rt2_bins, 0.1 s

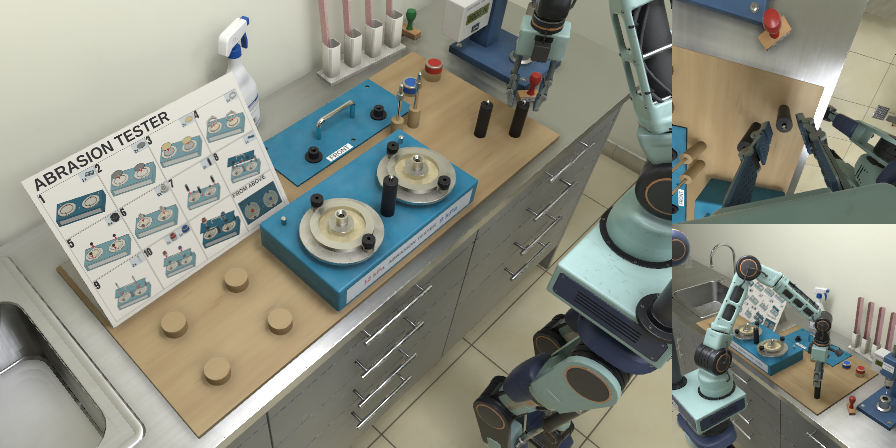R 411 -201 116, -1 1 -100, -87 -50 0, 44. Base. Camera -91 887 1002, 46 -46 -76, -70 -72 1

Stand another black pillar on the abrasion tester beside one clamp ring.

0 128 128 123 128 128 128 174 128 128 128
